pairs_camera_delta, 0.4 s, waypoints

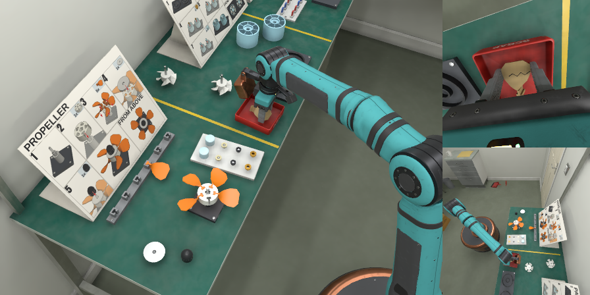R 147 -114 1431, -2 58 81, -47 71 -52, 51. Camera 1920, 2 -58 -81

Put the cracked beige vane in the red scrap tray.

position x=-1 y=+3 z=+4 grip=-10
